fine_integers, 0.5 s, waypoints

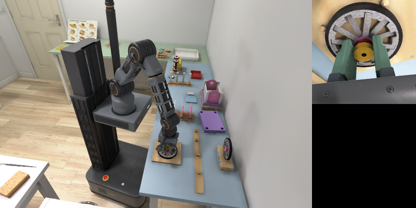R 399 -168 42, 0 0 -100, -100 1 0, 26. Base. Camera 523 -782 785, -24 77 -59, 95 32 2
39935,-16839,4168,-22053,22373,22,2648,0,0,0

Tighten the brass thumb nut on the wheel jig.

40029,-16849,4159,-7027,30617,19,1747,0,0,3
